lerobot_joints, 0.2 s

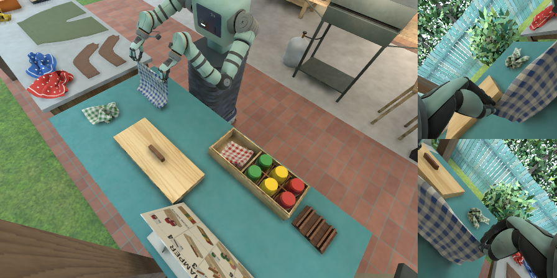R joints 56 35 -30 117 72 -128 98, 535 -123 973, 11 0 -99, 99 1 11, 0, tips 13 35 102, 17 47 104, 3 48 104. L joints 53 22 -23 114 66 -137 94, 538 101 973, 11 0 -99, -99 -1 -11, 0, tips 12 -33 105, 17 -43 106, 4 -41 106. Torso joints 219. Base. Camera 1006 773 1646, -45 -33 -83, -68 73 7
{"right_j1.pos": 56.0, "right_j2.pos": 35.0, "right_j3.pos": -30.0, "right_j4.pos": 116.6, "right_j5.pos": 72.3, "right_j6.pos": -128.2, "right_j7.pos": 98.2, "right_grip.pos": 0, "right_thumb_x.pos": 13.5, "right_thumb_y.pos": 35.5, "right_thumb_z.pos": 102.2, "right_index_x.pos": 17.3, "right_index_y.pos": 46.9, "right_index_z.pos": 104.1, "right_middle_x.pos": 3.2, "right_middle_y.pos": 48.0, "right_middle_z.pos": 104.2, "left_j1.pos": 52.9, "left_j2.pos": 21.8, "left_j3.pos": -23.2, "left_j4.pos": 114.4, "left_j5.pos": 65.7, "left_j6.pos": -136.7, "left_j7.pos": 93.9, "left_grip.pos": 0, "left_thumb_x.pos": 11.9, "left_thumb_y.pos": -33.0, "left_thumb_z.pos": 105.0, "left_index_x.pos": 16.8, "left_index_y.pos": -42.7, "left_index_z.pos": 105.6, "left_middle_x.pos": 3.6, "left_middle_y.pos": -40.9, "left_middle_z.pos": 105.9, "t1.pos": 219.3, "forward.pos": 0.0, "left.pos": 0.0, "turn_left.pos": 0.0}

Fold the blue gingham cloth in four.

{"right_j1.pos": 53.2, "right_j2.pos": 35.5, "right_j3.pos": -31.1, "right_j4.pos": 120.7, "right_j5.pos": 72.4, "right_j6.pos": -130.0, "right_j7.pos": 101.3, "right_grip.pos": 0, "right_thumb_x.pos": 14.3, "right_thumb_y.pos": 39.9, "right_thumb_z.pos": 100.8, "right_index_x.pos": 16.8, "right_index_y.pos": 43.2, "right_index_z.pos": 103.1, "right_middle_x.pos": 3.3, "right_middle_y.pos": 46.2, "right_middle_z.pos": 103.5, "left_j1.pos": 49.6, "left_j2.pos": 21.4, "left_j3.pos": -24.2, "left_j4.pos": 118.3, "left_j5.pos": 65.6, "left_j6.pos": -138.9, "left_j7.pos": 96.1, "left_grip.pos": 0, "left_thumb_x.pos": 14.2, "left_thumb_y.pos": -47.8, "left_thumb_z.pos": 100.1, "left_index_x.pos": 16.4, "left_index_y.pos": -32.7, "left_index_z.pos": 101.9, "left_middle_x.pos": 3.9, "left_middle_y.pos": -36.2, "left_middle_z.pos": 103.4, "t1.pos": 219.3, "forward.pos": 0.0, "left.pos": 0.0, "turn_left.pos": 0.0}
